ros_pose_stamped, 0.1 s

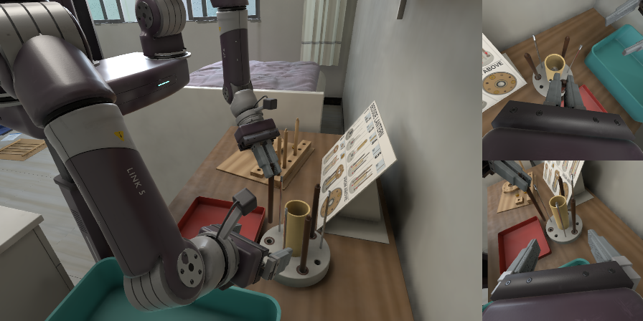R 508 -109 225, 5 82 -57, 100 -7 -1, 94. L 438 91 240, 62 -38 -69, -52 -86 0, 12. Base. Camera 666 -402 598, -46 72 -52, 86 51 -4
right_pose: {position: {x: 0.5079, y: -0.1092, z: 0.2255}, orientation: {x: -0.650, y: -0.603, z: -0.337, w: 0.319}}
right_gripper: {position: 0.0940}
left_pose: {position: {x: 0.4379, y: 0.0914, z: 0.2399}, orientation: {x: 0.884, y: -0.247, z: 0.381, w: 0.107}}
left_gripper: {position: 0.0121}
base: {forward: 0.0000, left: 0.0000, turn_left: 0.000}

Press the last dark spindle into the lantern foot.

right_pose: {position: {x: 0.5077, y: -0.1093, z: 0.2255}, orientation: {x: -0.649, y: -0.603, z: -0.336, w: 0.319}}
left_pose: {position: {x: 0.4479, y: 0.0644, z: 0.2198}, orientation: {x: 0.875, y: -0.274, z: 0.381, w: 0.117}}
left_gripper: {position: 0.0003}
